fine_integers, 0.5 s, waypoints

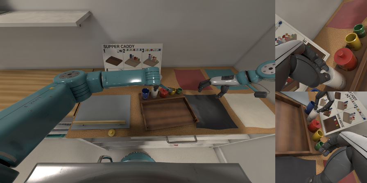R 455 -398 944, 0 0 -100, 57 82 0, 68, tips 15 5 124, 21 88 125, 4 88 125. L 517 -115 915, 4 -5 -100, -94 34 -6, 5, tips 15 -34 124, 22 -52 125, 4 -56 125. Base. Head 0 52. Camera 143 0 1357, 62 0 -79, 0 -100 0
45461,-39770,94397,-9399,-29940,31,6838,1543,465,12447,2106,8785,12531,389,8820,12546,51685,-11500,91473,-17931,25705,-996,497,1493,-3400,12402,2189,-5215,12528,360,-5577,12511,0,0,0,17,9070

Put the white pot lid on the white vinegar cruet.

45456,-39760,94385,-9397,-29941,31,6878,1554,407,12442,2100,8769,12522,395,8888,12544,51700,-11484,91095,-17933,25704,-993,326,1448,-3349,12401,2195,-5226,12532,366,-5581,12510,-20,0,1,-2,9075
